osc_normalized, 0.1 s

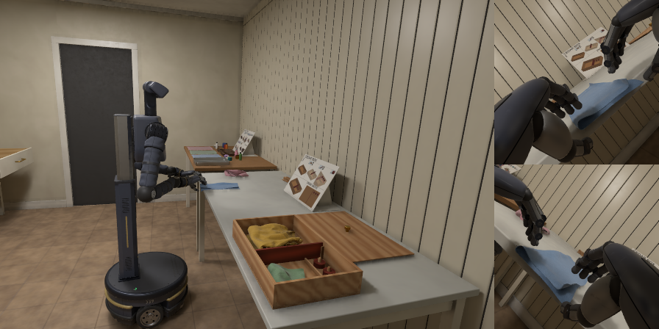R 361 9 26, 63 28 -73, 66 30 69, 45, tips 15 17 124, 21 77 126, 4 77 125, -12 77 122, -28 79 110. L 369 136 16, 58 -37 -72, -61 38 -69, 45, tips 15 -17 124, 21 -77 126, 4 -77 125, -13 -78 122, -28 -80 109. Base. Camera -46 -1911 605, 35 91 -21, 93 -35 4

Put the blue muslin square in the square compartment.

[-0.016, 0.015, -0.036, 0.014, -0.033, -0.001, 0.07, 0.000, 0.000, 0.000, 0.000, 0.000, 0.000, 0.000, 0.000, 0.000, 0.000, 0.000, 0.000, 0.000, 0.000, 0.000, -0.003, 0.003, -0.016, -0.021, -0.031, -0.003, 0.08, 0.000, 0.000, 0.000, 0.000, 0.000, 0.000, 0.000, 0.000, 0.000, 0.000, 0.000, 0.000, 0.000, 0.000, 0.000, 0.000, 0.000, 0.000]
